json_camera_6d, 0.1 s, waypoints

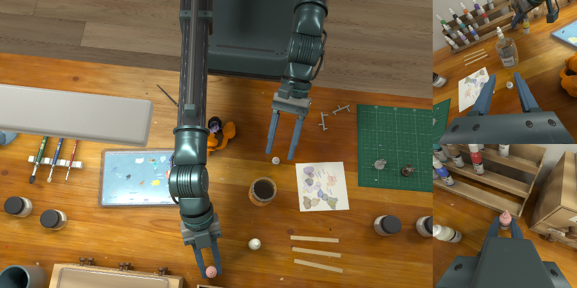R -12 284 876, 18 89 43, -97 22 -5, 23. L 151 18 923, -18 94 29, -92 -26 29, 42. Camera 955, 0 -28 -96
{"right": {"position": [-0.012, 0.284, 0.876], "rotation": [0.142, 0.410, -0.901, -0.974, 0.220, -0.054], "gripper": 0.023}, "left": {"position": [0.151, 0.018, 0.923], "rotation": [-0.344, 0.216, -0.914, -0.922, -0.259, 0.286], "gripper": 0.042}}

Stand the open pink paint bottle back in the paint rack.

{"right": {"position": [-0.012, 0.286, 0.883], "rotation": [0.152, 0.398, -0.905, -0.973, 0.223, -0.065], "gripper": 0.019}, "left": {"position": [0.151, 0.020, 0.930], "rotation": [-0.344, 0.209, -0.915, -0.922, -0.258, 0.288], "gripper": 0.042}}
